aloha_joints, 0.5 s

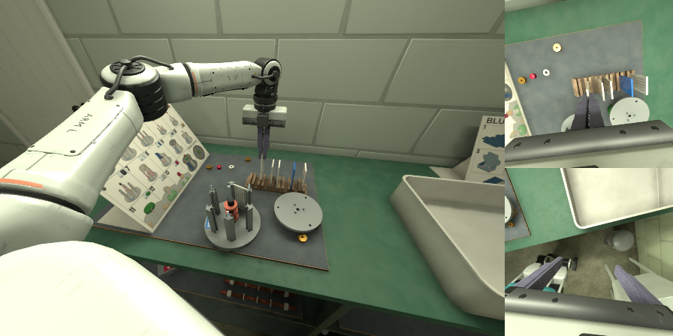R joints -12 130 27 103 -49 90 -153, 384 -348 289, 0 0 -100, 0 -100 0, 128. L joints 108 33 -108 62 -73 90 -133, 587 282 159, 0 0 -100, 35 -93 0, 3. Torso joints 368. Head 32 38. Camera 143 46 490, 67 42 -62, 53 -85 0
[1.887, 0.582, -1.888, 1.076, -1.275, 1.574, -2.326, 0.03, -0.204, 2.275, 0.467, 1.797, -0.859, 1.579, -2.669, 1.00, 0.368, 0.562, 0.663]

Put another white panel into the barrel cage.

[2.086, 0.653, -1.877, 1.275, -1.186, 1.704, -2.119, 0.00, -0.205, 2.276, 0.467, 1.797, -0.858, 1.578, -2.668, 1.00, 0.368, 0.562, 0.663]
